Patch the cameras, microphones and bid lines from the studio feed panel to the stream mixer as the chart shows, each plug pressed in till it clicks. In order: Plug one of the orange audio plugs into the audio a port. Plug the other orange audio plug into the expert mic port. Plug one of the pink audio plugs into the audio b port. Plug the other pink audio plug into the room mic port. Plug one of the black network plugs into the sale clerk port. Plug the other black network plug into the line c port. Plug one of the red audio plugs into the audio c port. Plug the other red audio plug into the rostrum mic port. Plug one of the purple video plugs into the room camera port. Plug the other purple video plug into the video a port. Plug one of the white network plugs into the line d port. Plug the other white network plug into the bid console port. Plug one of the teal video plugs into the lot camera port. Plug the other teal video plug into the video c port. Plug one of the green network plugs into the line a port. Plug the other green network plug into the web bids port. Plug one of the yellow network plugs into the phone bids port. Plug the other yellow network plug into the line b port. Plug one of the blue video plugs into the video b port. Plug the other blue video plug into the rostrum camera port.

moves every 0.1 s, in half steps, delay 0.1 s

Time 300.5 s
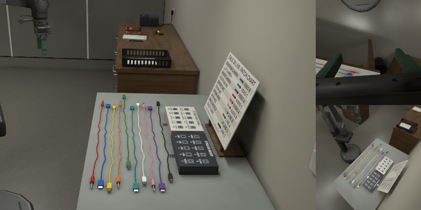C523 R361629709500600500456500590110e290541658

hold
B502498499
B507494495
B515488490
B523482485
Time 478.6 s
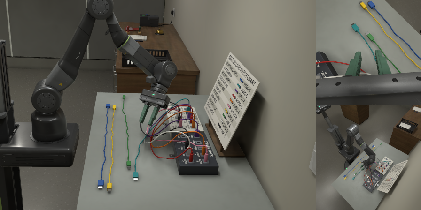C523 R493662586472575440409499541029e444555625

R473512411478438504500
R478522426480446500500
R486542447484460499500
R491558463490474499500
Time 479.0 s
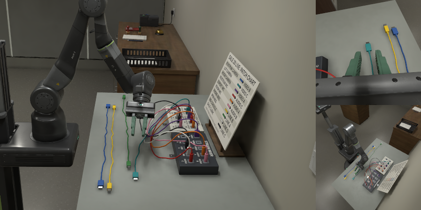C523 R487666568499564423400500500029e439552619

R498570478496486500500
R499574488
R501558494
R500534498
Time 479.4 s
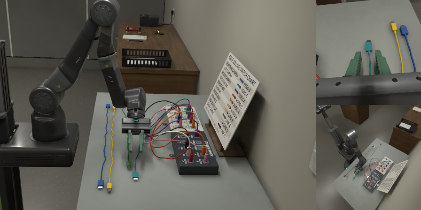C523 R487681563506562422400499492029e451558613

R498514500
hold
hold
hold
R501504492
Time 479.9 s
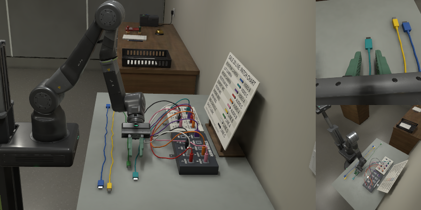C523 R487684563506562422400500492029e456562612

R500510482
R501518468
R502524458
R502528456
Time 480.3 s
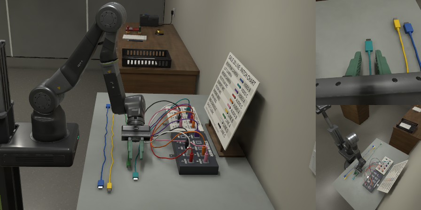C523 R487686559506562422400500492029e458563608

R501528462
R500526472
R500522482
R499516490
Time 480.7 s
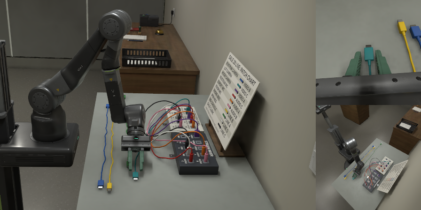C523 R488692551506562422400500492029e462569599

R499510494
hold
hold
R498498502500502500471
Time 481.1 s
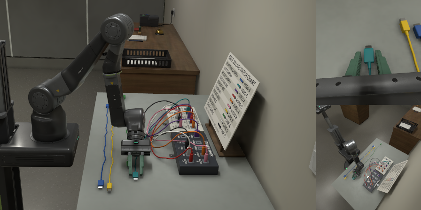C523 R488695549506562422400500492029e464571597

hold
hold
hold
hold
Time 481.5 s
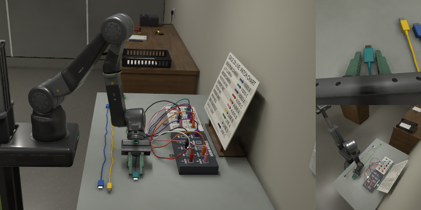C523 R488695549506562422400500493029e464571597

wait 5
R498500502
hold
hold
R498486502
R500470504
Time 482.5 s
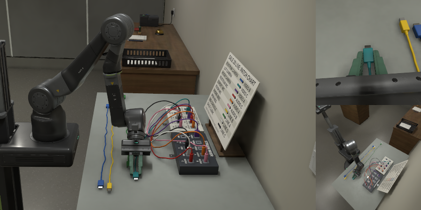C523 R488695549506562422400499493020e464571597

R511450511508500499500
R525438518518500502500
R544438530530500503500
R561444541540500503500
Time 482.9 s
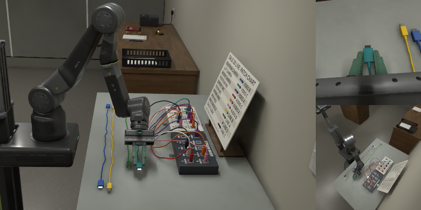C523 R492684551505569428400500493020e455562602

R570446548546500504500
R572448552548500504500
R574448554552500504500
R581450561558500505500
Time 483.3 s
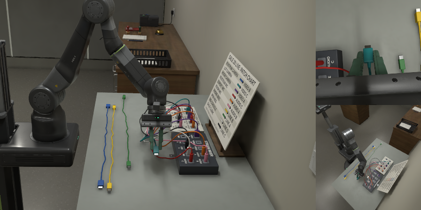C523 R507673562504589455400500492020e445555609

R591452566564500505500
R598460571568498506500
R600466571572498506500
R603474569572500506500
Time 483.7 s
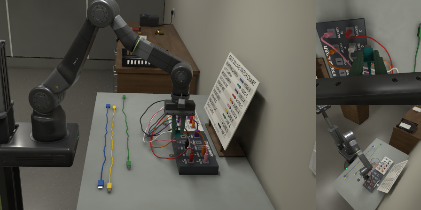C523 R528663576500600500400500492020e450558606

R599484565570500506500
R582502553562500507500
R559520539552500506500
R532544523538502503500
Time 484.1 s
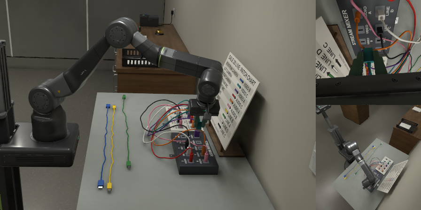C523 R548661589496589546400500491020e468574598

R513564509526502502500
R502570502516502501500
R498564500510502503500
R496546500
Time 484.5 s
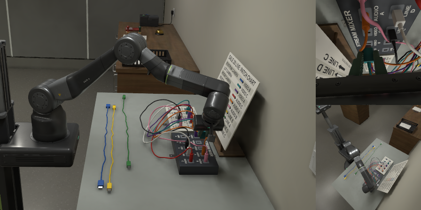C523 R552673591495579561400500491020e477587592

R496530500500500500500
R498514500
hold
hold
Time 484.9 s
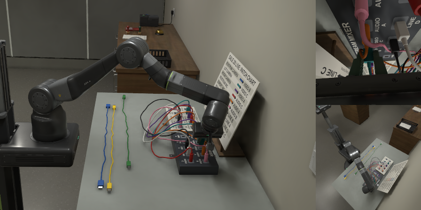C523 R552679591495579561400500491020e479590590

hold
R496504504
R496510504
R498514504
R498516504500500502500
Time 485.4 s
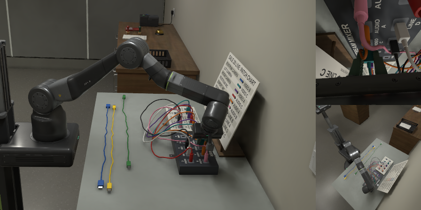C523 R552680591495579561400500491020e479591590

R498518504
R498520502
R498522504
R498522504
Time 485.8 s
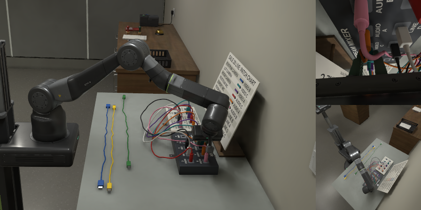C523 R552682591494578562400500491020e480592590

hold
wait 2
R498508502
R498504502498500500512
R498502502
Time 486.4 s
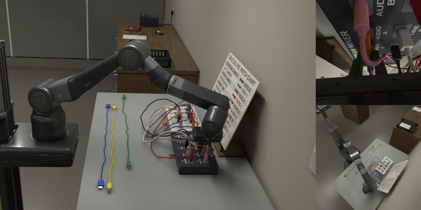C523 R552683591494578562400500491020e480593590

hold
hold
hold
hold
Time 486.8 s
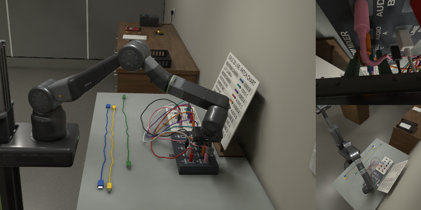C523 R552684591494578562400500491032e480593590

hold
hold
R499488494
R499472484498502500500
R500448472488502499500
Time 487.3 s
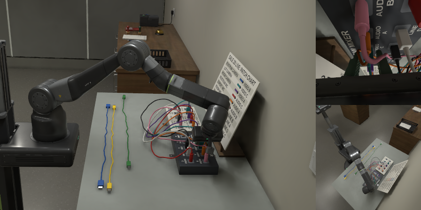C523 R552682590494579561400500491032e480592590

R501424464476500498500
R499404462460498497500
R495400463450500496492
R478414474446500495500
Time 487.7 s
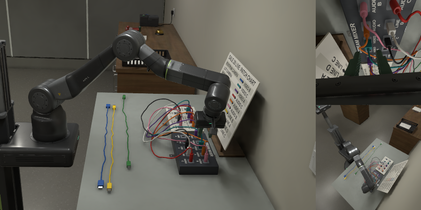C523 R552666582496590543400500491032e475584592

R457440482446498495500
R430474492446496495500
R408500500448496496500
R393518507450496496500
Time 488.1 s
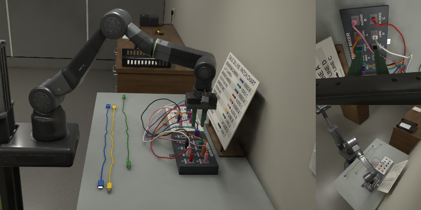C523 R541656578499600505400500490024e462567603

R385526510450496494500
R383530510450496494500
R383528512450496496500
R385528512450496496500
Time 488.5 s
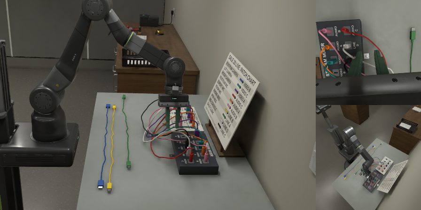C523 R517661580504595469401500488024e443554614

R385526510452496494500
R385526510453496492500
R387526510453496492500
R399532507458496494500
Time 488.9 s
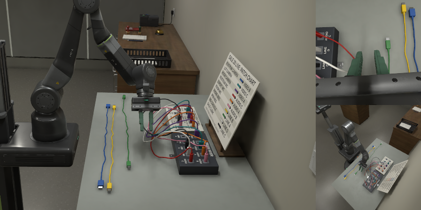C523 R492667582509578438401500485024e433549620

R419540503466496495500
R450554496478498496500
R479564490
R495554490498502500500
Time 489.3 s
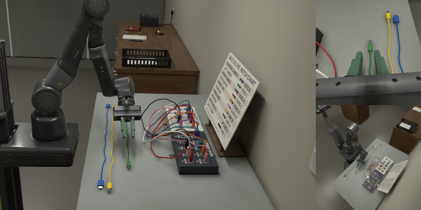C523 R478677583514562423402500482024e441553626

R499536494
R498518498
hold
hold
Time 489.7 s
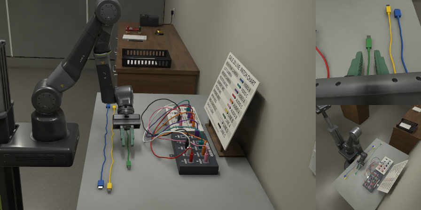C523 R478684582513561422401499483024e452559626

R498498500
R498500498
R499504490
R502508482500502500500
